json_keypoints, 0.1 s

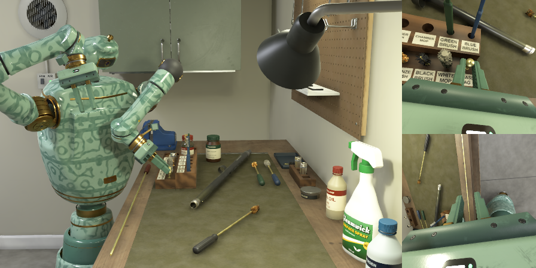R 426 -246 1222, 37 0 -93, -61 -76 -24, 24. L 440 47 968, 58 46 -67, 63 -78 1, 15. Base. Camera 1545 -930 1397, -68 71 -20, 72 69 -1
{"right": {"points": [381.3, -246.1, 1333.5, 438.8, -229.3, 1227.3, 412.3, -262.4, 1216.7]}, "left": {"points": [370.2, -8.3, 1048.6, 451.1, 33.1, 968.3, 429.1, 60.6, 968.0]}, "base": [0.0, 0.0, 0.000]}

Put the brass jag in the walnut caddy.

{"right": {"points": [382.5, -246.0, 1333.5, 440.0, -229.2, 1227.2, 413.4, -262.3, 1216.6]}, "left": {"points": [374.0, -6.0, 1049.3, 448.8, 40.1, 967.0, 436.2, 55.9, 966.8]}, "base": [-0.1, 0.0, 0.000]}
